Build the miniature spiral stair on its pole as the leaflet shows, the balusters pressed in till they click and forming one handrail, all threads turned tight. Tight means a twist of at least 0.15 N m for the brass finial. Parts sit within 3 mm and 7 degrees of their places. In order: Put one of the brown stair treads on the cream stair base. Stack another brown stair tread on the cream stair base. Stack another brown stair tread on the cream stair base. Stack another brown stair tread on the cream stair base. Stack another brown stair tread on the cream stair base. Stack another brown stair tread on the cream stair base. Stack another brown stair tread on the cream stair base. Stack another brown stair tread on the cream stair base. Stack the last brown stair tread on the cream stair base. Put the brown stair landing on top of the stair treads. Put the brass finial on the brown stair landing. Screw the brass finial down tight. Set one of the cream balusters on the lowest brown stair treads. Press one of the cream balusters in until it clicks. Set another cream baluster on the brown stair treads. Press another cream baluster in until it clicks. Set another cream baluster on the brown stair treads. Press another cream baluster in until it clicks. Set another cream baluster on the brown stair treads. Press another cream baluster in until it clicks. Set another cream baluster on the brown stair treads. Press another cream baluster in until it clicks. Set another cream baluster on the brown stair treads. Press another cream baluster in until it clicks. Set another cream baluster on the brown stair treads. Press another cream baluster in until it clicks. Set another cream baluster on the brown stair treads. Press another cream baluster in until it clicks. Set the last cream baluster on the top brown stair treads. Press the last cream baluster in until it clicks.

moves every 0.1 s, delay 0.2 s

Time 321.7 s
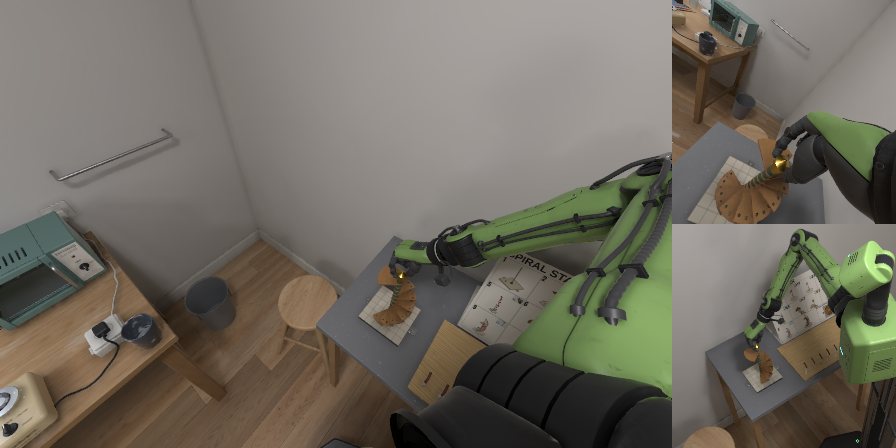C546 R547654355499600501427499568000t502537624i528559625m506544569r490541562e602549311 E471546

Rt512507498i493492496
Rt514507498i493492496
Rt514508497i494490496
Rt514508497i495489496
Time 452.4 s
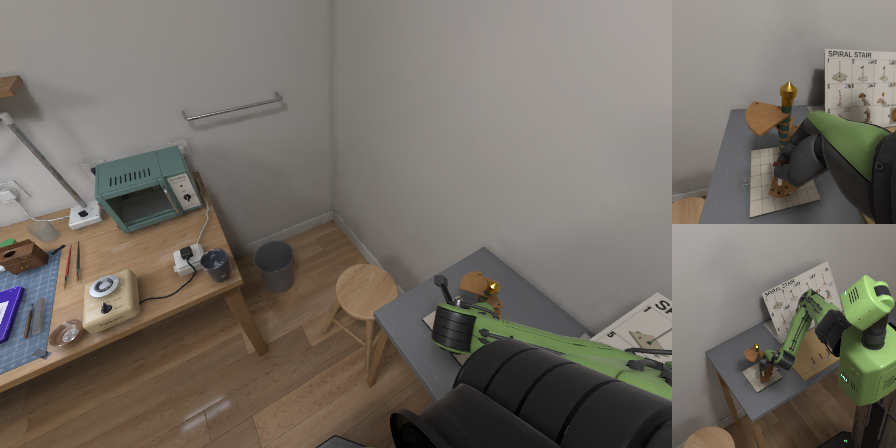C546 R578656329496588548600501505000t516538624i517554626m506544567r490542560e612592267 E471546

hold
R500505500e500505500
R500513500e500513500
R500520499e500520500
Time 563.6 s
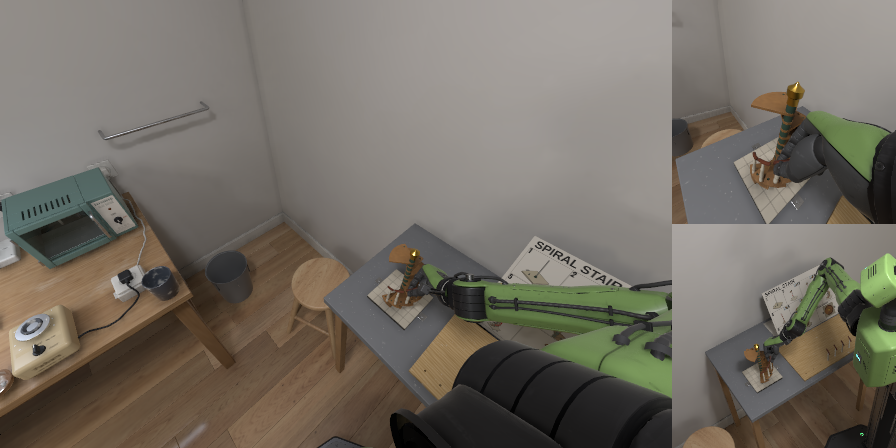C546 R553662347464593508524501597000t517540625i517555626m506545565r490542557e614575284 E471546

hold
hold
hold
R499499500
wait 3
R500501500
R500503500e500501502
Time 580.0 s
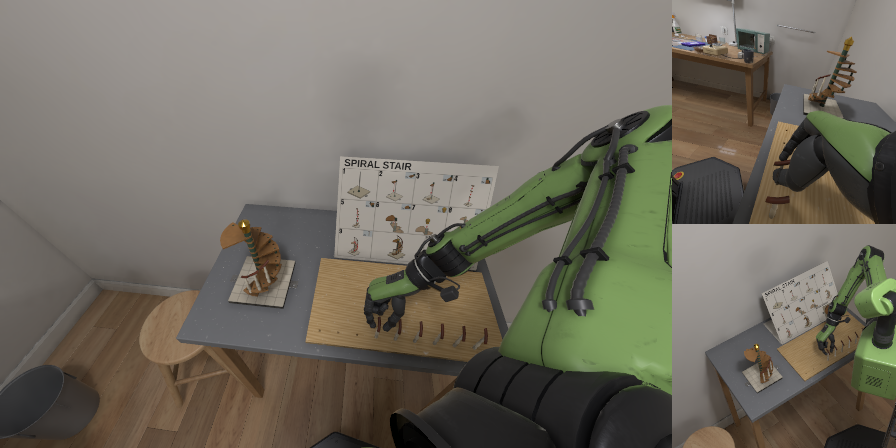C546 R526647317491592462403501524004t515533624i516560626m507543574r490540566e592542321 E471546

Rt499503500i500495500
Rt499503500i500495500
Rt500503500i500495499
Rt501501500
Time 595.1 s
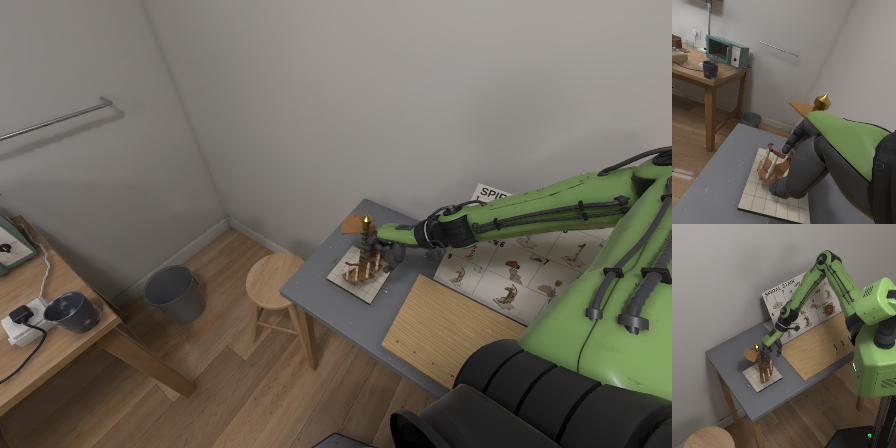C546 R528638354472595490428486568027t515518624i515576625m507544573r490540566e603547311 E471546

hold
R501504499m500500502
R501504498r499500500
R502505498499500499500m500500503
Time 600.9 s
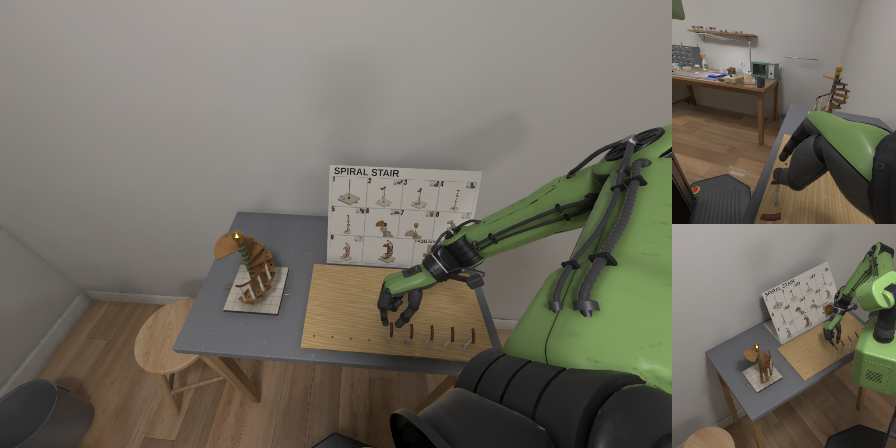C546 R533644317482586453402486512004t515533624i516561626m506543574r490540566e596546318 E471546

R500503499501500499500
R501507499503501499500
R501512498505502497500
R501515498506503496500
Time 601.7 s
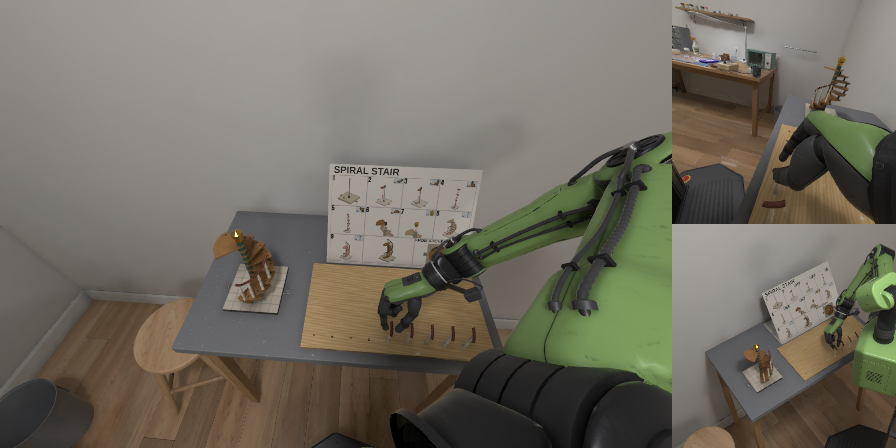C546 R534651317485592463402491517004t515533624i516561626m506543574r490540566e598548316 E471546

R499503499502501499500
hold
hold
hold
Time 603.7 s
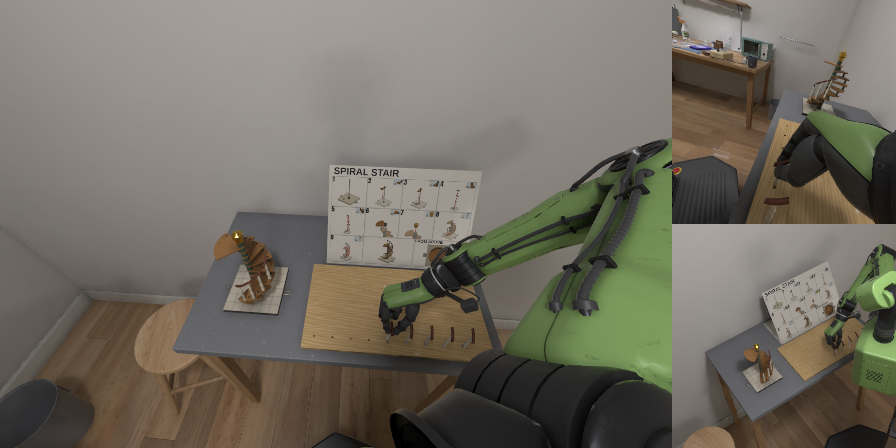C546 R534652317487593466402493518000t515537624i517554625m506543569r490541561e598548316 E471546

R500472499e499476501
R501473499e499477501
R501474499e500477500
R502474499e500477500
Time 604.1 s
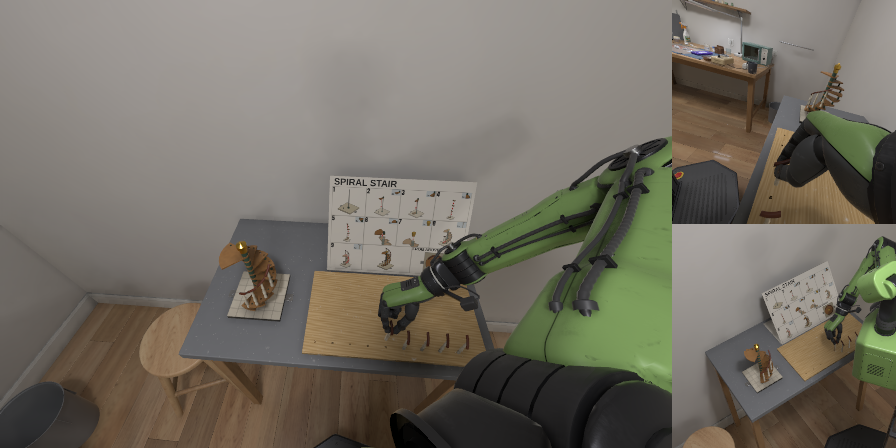C546 R534652317486593466402492518000t515537624i517554625m506543569r490541561e598549316 E471546

R502474499e500477500
R502474499e500477500
R501475498e500477500
R501478498e500478500
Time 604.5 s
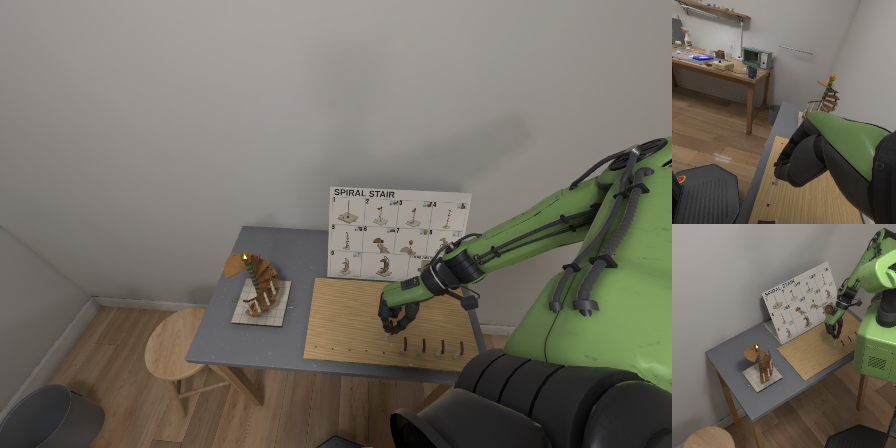C546 R534652317486593465402492517000t515537624i517554625m506543569r490541561e598548316 E471546

R501484499e501482499
R501492499t502504499r500500499e501491499
R500498500
hold
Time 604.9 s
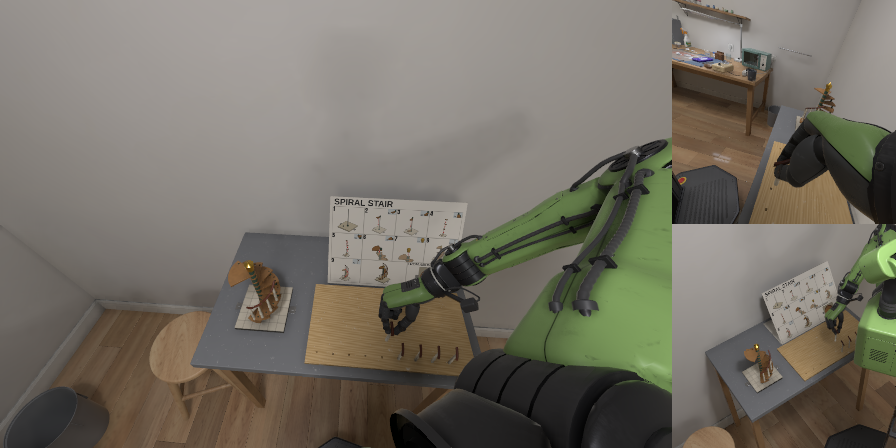C546 R534652317487593467402493518000t515537624i517554625m506543569r490541561e598549316 E471546

hold
hold
hold
B500500506
B500500517
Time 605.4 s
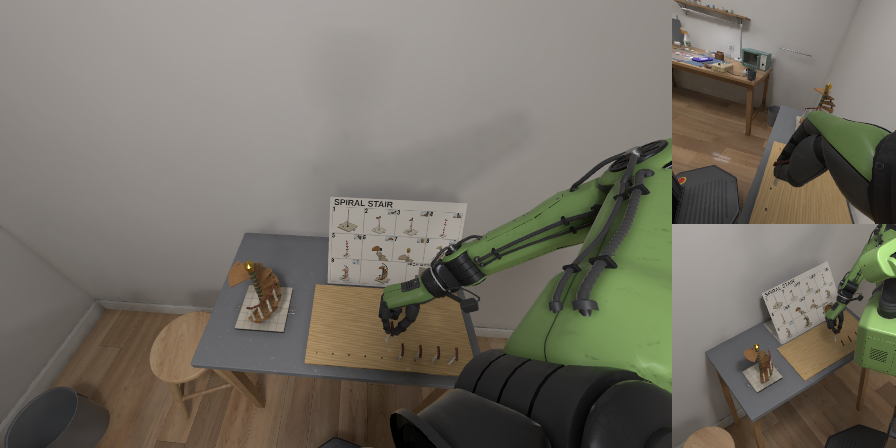C546 R534652317487593466402493518000t516537624i517554625m506543569r490541560e598548316 E471546

B500500532
B500500546
B500500557
B500500566
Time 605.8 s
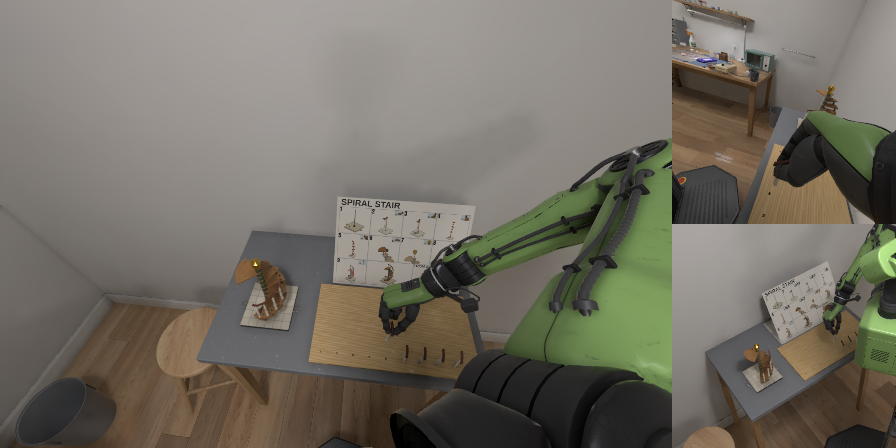C546 R534652317487593467402493518000t516537624i517554625m506543569r490541560e596549317 E471546

R499499500 B500500572
B500500576
B500500577
B500500575
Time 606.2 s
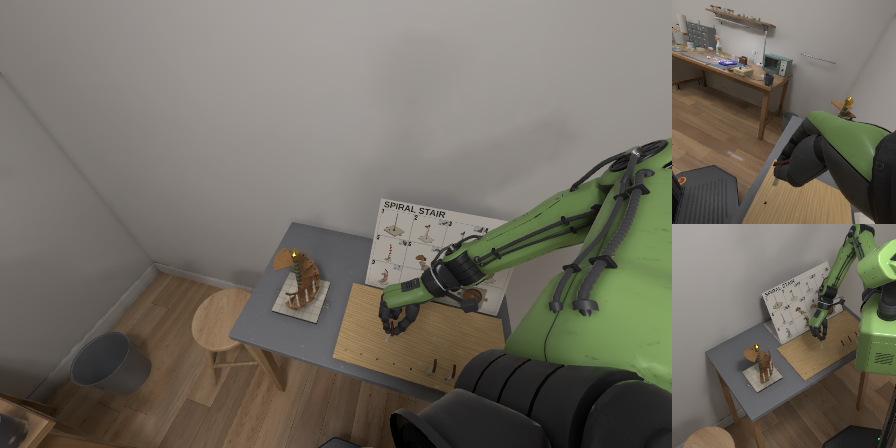C546 R534652317487593466402493518000t516537624i517554625m506543569r490541560e598548316 E471546

B500500571
B500500564
B500500555
B500500543
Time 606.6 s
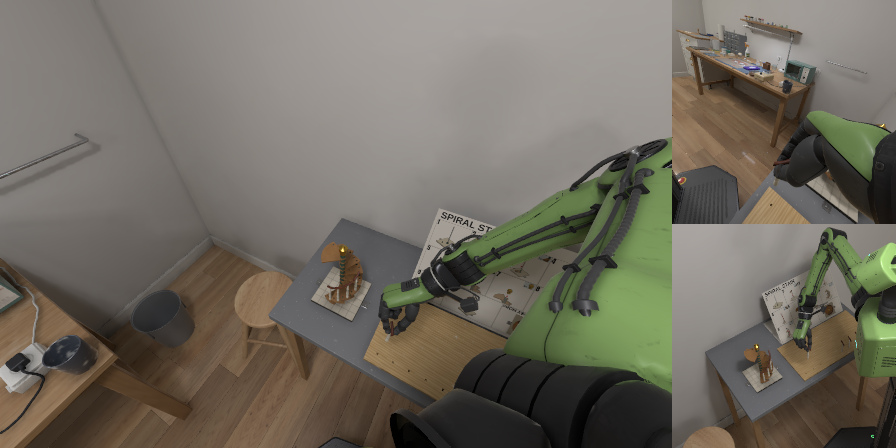C546 R534652317487593466402493518000t516537624i517554625m506543569r490541560e598548316 E471546

B500500530
B500500517
R501500499
hold
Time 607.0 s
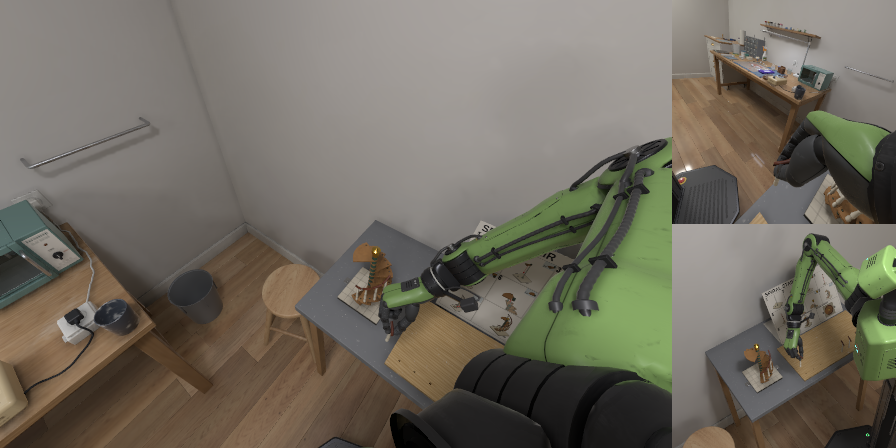C546 R534652317487593466402493518000t516537624i517554625m506543569r490541560e598548316 E471546

hold
R500500500
hold
hold
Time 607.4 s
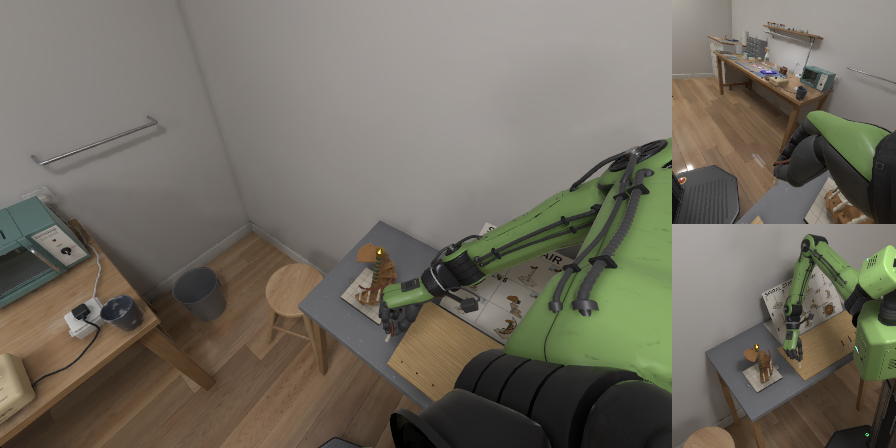C546 R534652317487593466402493518000t516537624i517554625m506543569r490541560e598548316 E471546

R501495509498501501500
R502489520497503502500
R503482532495505503500
R506477539494507502500
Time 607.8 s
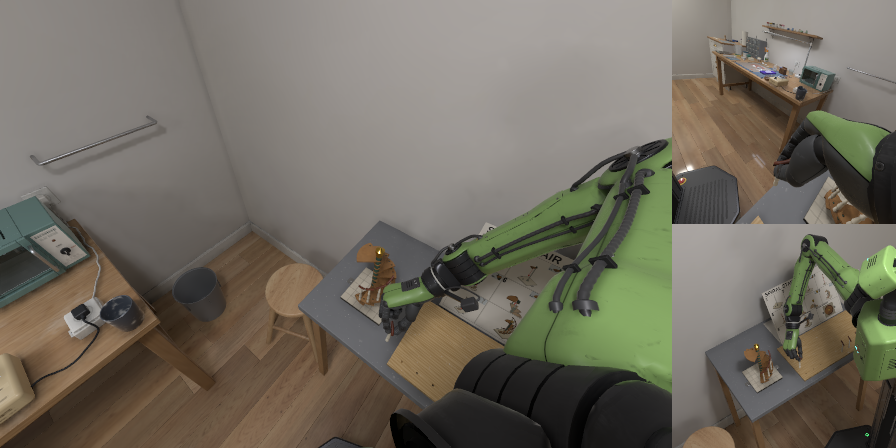C546 R534651319486593465402492519000t516537624i517554625m506543569r490541560e598548316 E471546

R508475543495508501500
R510476544496510500500
R512479544498513499500t500505499
R513484545500515497500m500501499
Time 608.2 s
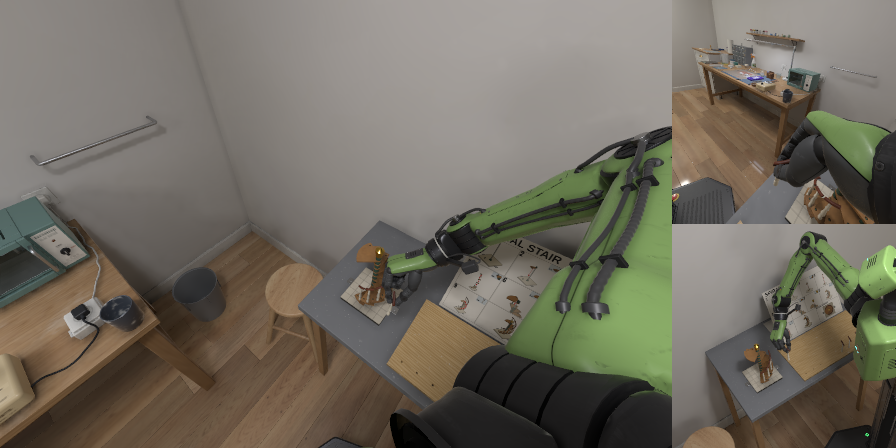C546 R537641336480589460405491530000t516537624i517554625m506543569r490541560e597544316 E471546

R513490543502517496500t500506498i500495498m500501498r500501499
R513495539503517495500
R510499529503514496500t500504499i500496499
R507501518503509497500r500500501
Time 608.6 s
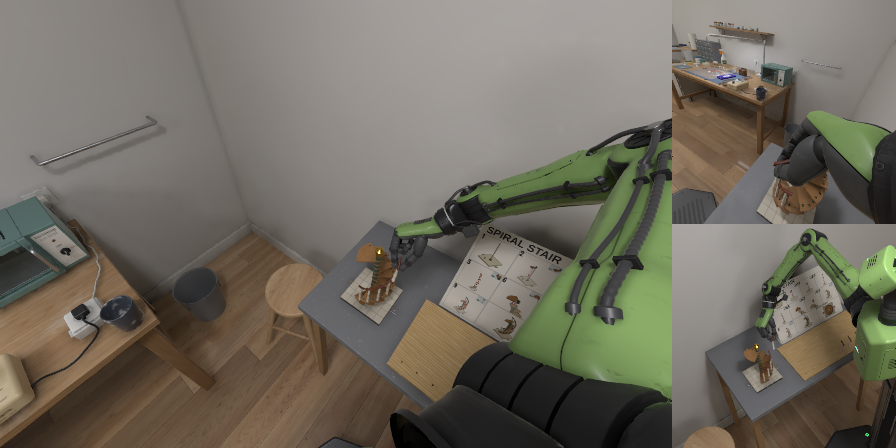C546 R542635356475591467415496553000t515538624i516554625m506544567r490542559e597542316 E471546

R503501509502505498500m500500501
Rt501504499
hold
hold
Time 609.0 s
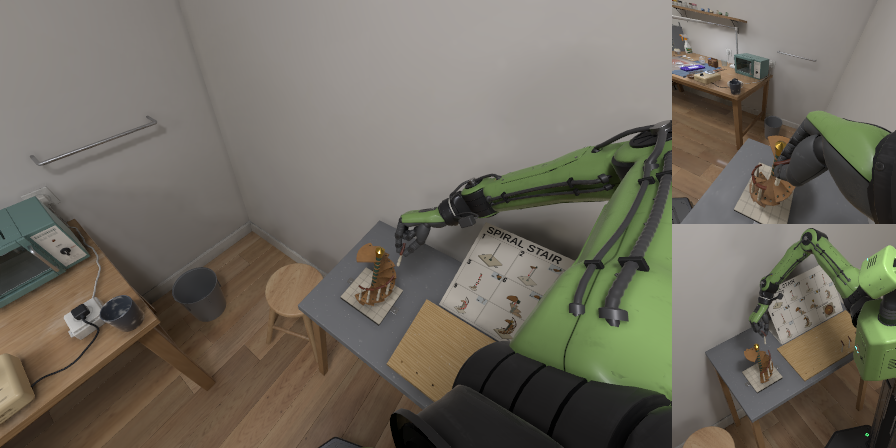C546 R544636362475593472420497561000t515537624i516554626m506544568r490542560e597542316 E471546

R499497500500498500500
R499493500500496501500
R499493500499495501500
R499494499499496500500
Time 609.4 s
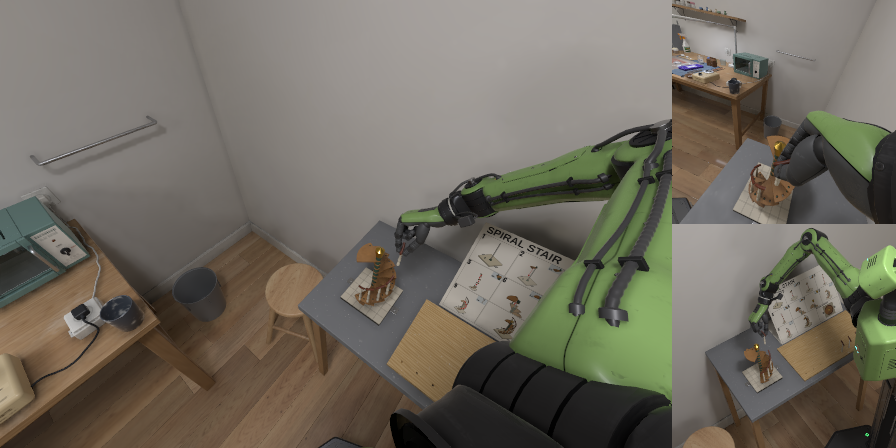C546 R544635362475593471419497559000t515537624i516554626m506544568r490542560e597541316 E471546

hold
hold
hold
hold
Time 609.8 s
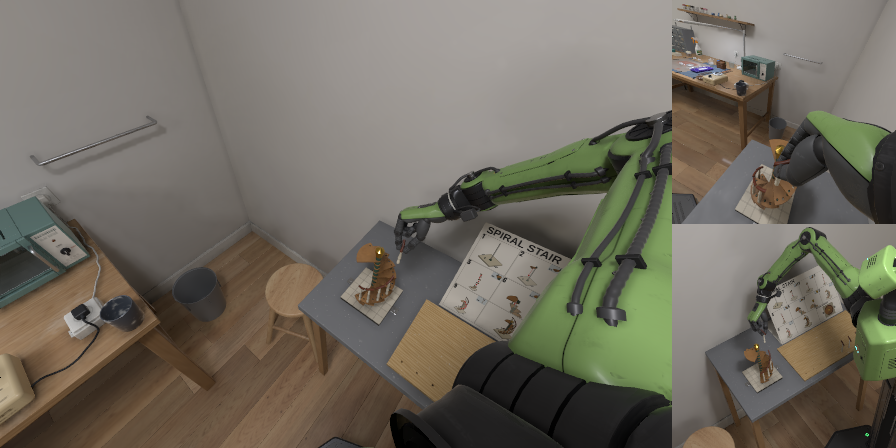C546 R544633361476592469417497555000t515537624i516554626m506544568r490542560e596540317 E471546

R499502500
R499507500e500508500
R500515500e500515500
R500522501e500521500
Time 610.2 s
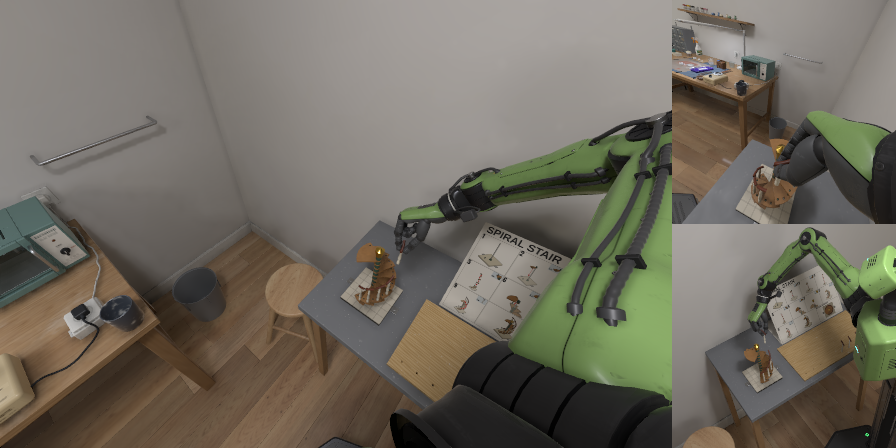C546 R544633361476592469417497555000t515537624i516554626m506544568r490542560e596540317 E471546

R500528501e500524500
R499527501e500524500
R499526501e500523500
R499524501e500523500
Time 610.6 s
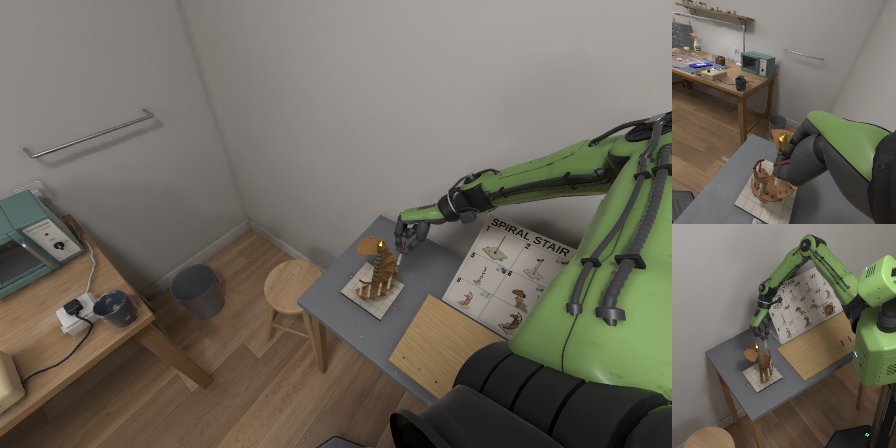C546 R544634361477592470417497556000t515537624i516554626m506544568r490542560e596541317 E471546

R499523501e500523500
R499522502e500522500
R500518502e500521500
R500511501e500514500
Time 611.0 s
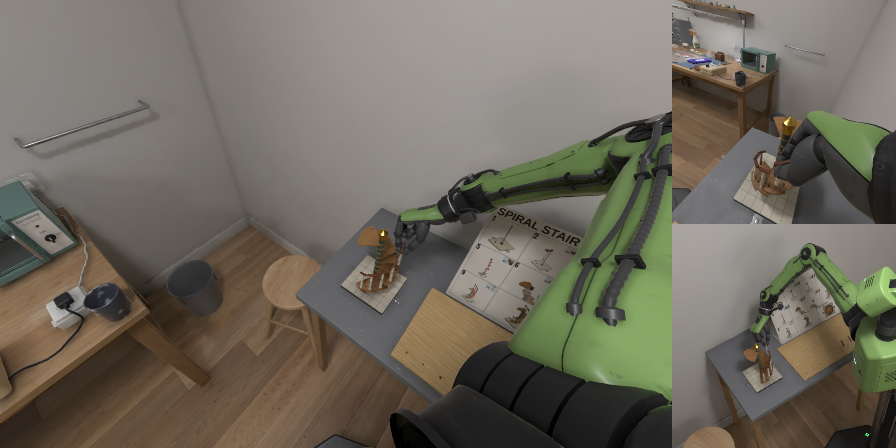C546 R544634361477592470417497556000t515537624i516554626m506544568r490542560e596540317 E471546

hold
hold
hold
hold
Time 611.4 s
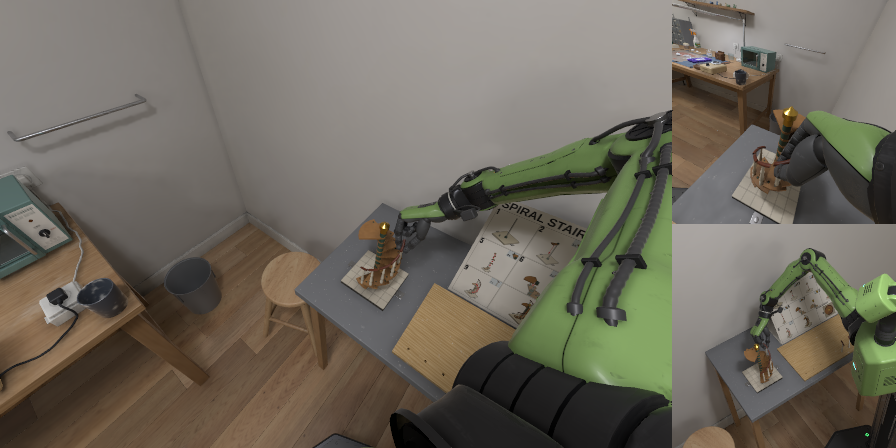C546 R544633362476592469417497555000t515537624i516554626m506544568r490542560e596540317 E471546

hold
R500502500
R499505500e500505500
R499507500e500507500
hold
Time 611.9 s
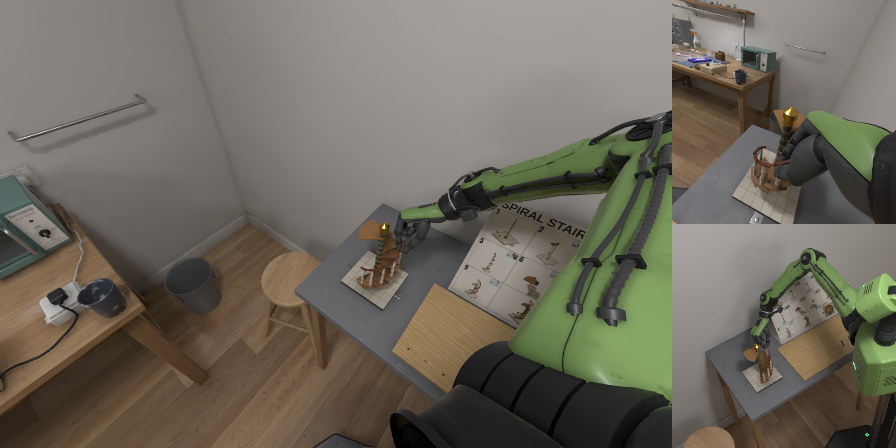C546 R544633361476592469417497555000t515537624i516554626m506544568r490542560e596540317 E471546

R500501500
hold
hold
Rt500503499i500498499
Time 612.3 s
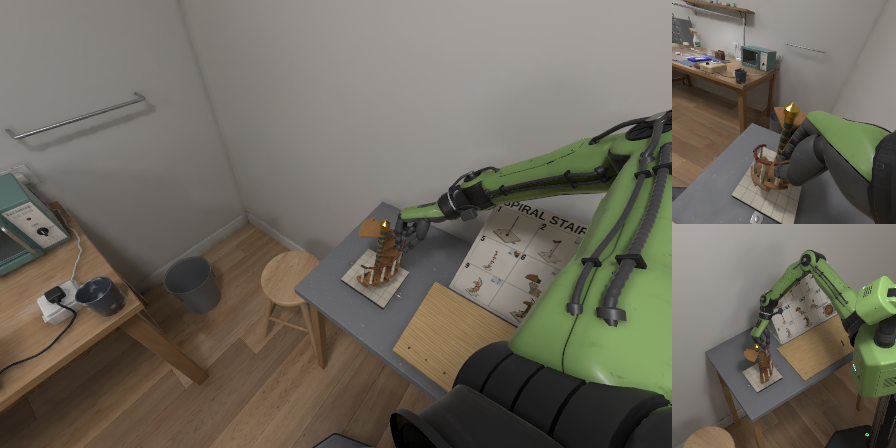C546 R544633361476592469417497555000t515537624i516554626m506544568r490542560e596540317 E471546

Rt500501500i500499500
Rt500499500i500501500
Rt500497500i500502500
Rt500496500i499504500
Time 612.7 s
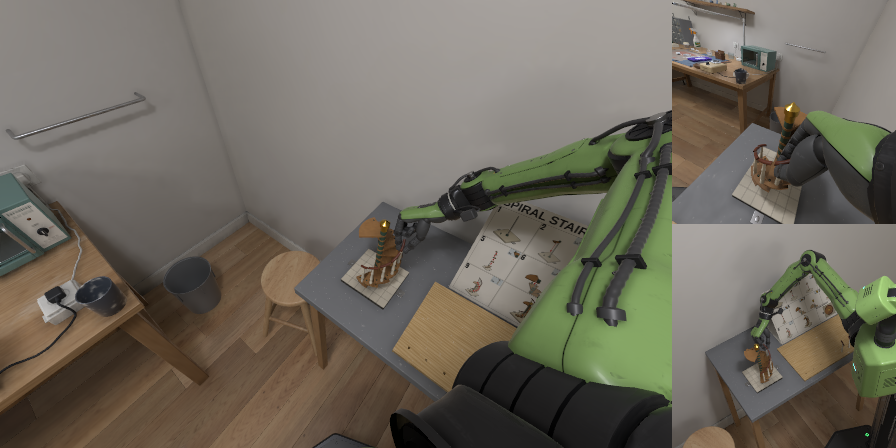C546 R544633361476592469417497555000t515537624i516554626m506544568r490542560e596540317 E471546

Rt500493500i499508500m500500501r500500501
Rt500495500i499508500m500500502r500499503
Rt500497500m500500502r500499504
Rm500500502r500499504
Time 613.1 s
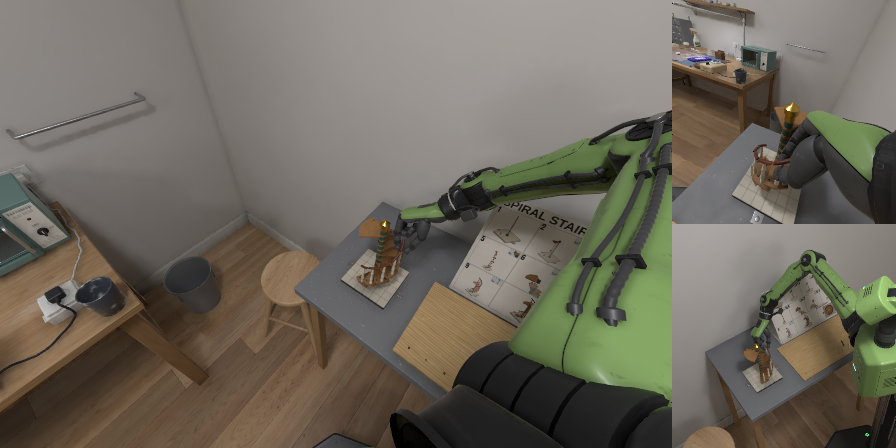C546 R544633361476592469417497555005t515532624i516559626m506544568r490542561e596540317 E471546

Ri500501500m500500502
Rm500500502
Rm500500502r500500501
hold
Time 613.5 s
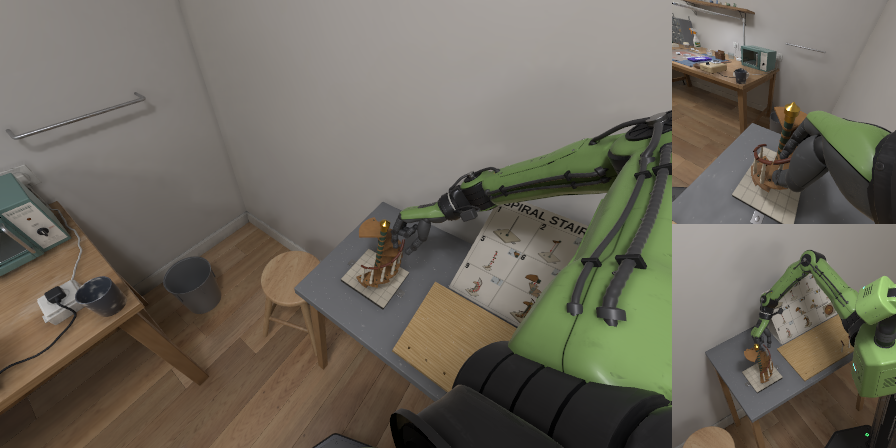C546 R544633361476592469417497555009t515530624i515563626m507544572r490541565e596540317 E471546

Rm500500502
hold
Rt500494500i500506500m500499501
R500500498501498501500t500488500i500512500
R500499497503495501500
R501499496505492502500
R501498495505491502500
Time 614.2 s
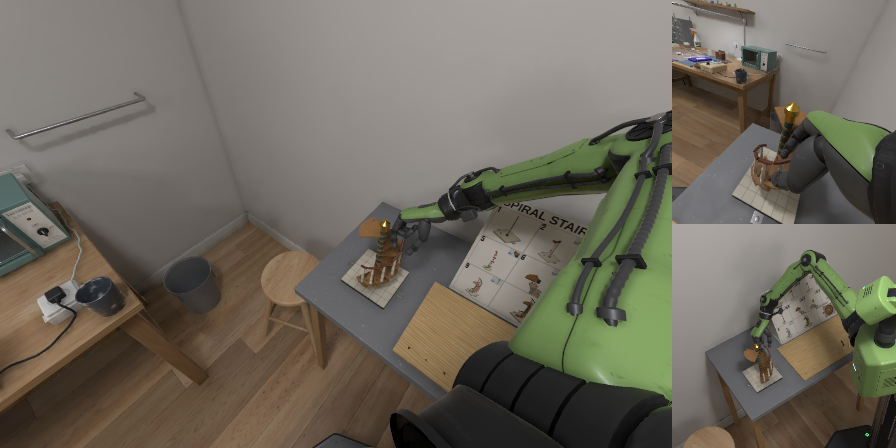C546 R544633361476592470415495553023t515521624i515573626m507544574r490541566e596540317 E471546

R501498495505490503500
R501498495506490503500
R500499495506491503500
R500498495506492502500
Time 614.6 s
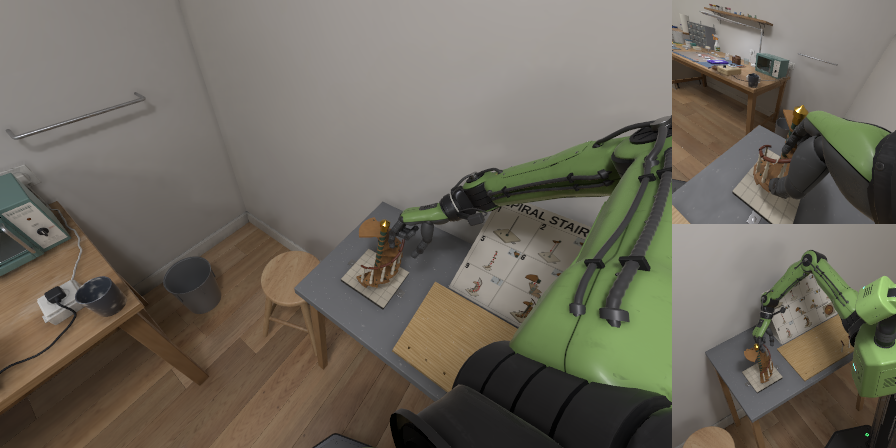C546 R544632359476594474410489541026t515518624i515575626m507543574r490541566e597541316 E471546

R501498495506492502500
R501499495505492502500
R500499497503494502500
R500499499502497501500
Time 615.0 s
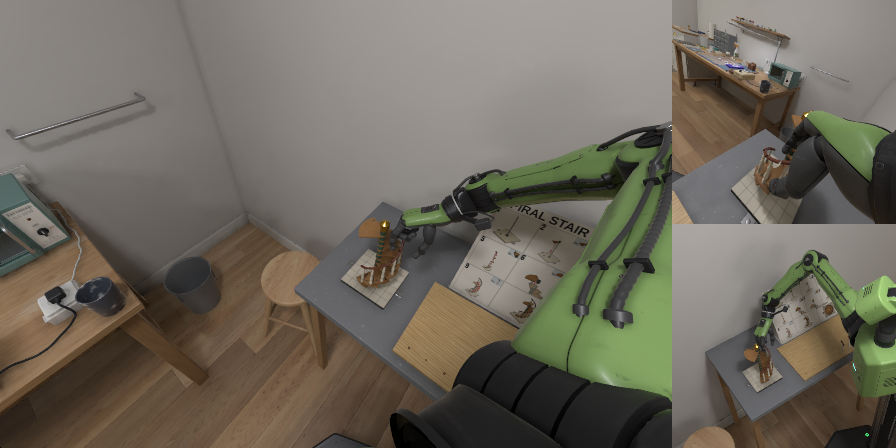C546 R545632358476595479406482528026t515518624i515575626m507543574r490541566e598542315 E471546

hold
hold
hold
R500503500e500504500
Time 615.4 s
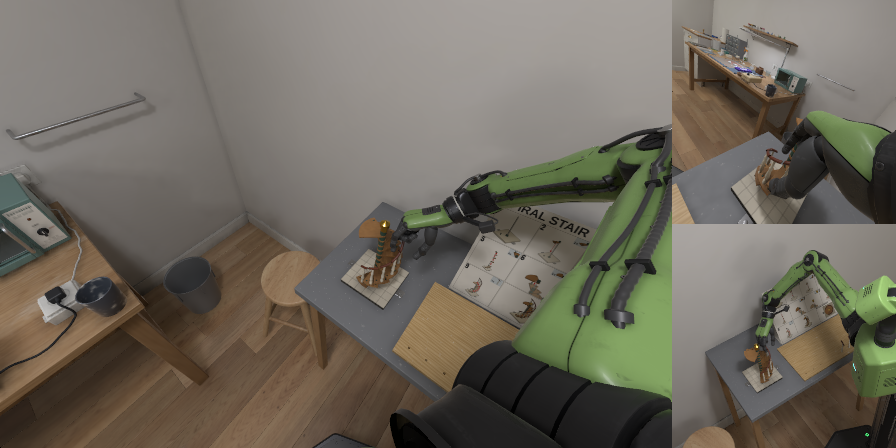C546 R545632357476595481405480524026t515518624i515575626m507543574r490541566e599543315 E471546

R500509500e500510500
R500512500e500513500
R499509500e500510500
R499503500
hold
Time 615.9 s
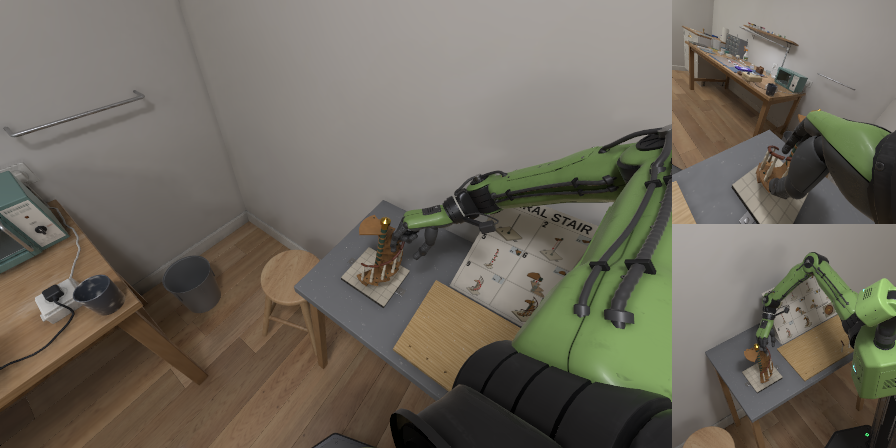C546 R545632357475595481405480524026t515518624i515575626m507543574r490541566e598542314 E471546

Rm499500501
Rr500499500
hold
hold
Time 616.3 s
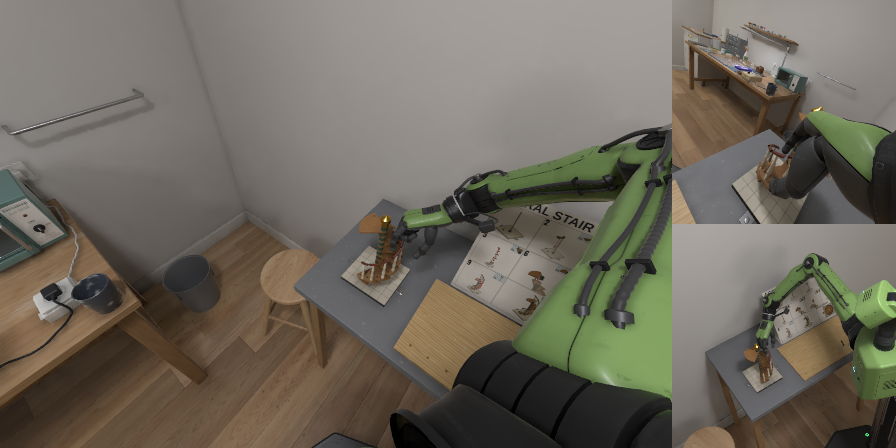C546 R545632357476595481405480524026t515518624i515575626m506543574r490541566e599542315 E471546

hold
R500502500
Rm501500501
hold
